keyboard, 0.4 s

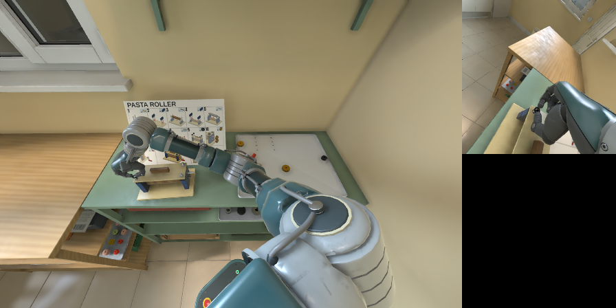R -357 496 304, 2 100 -2, -100 2 -6, 3, tips 18 33 107, 19 58 108, 6 45 65, -10 41 58, -22 41 52. Base. Head -39 50. Camera 618, 0 77 64, 100 0 0

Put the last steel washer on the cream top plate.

> a2 f4 w2 x3
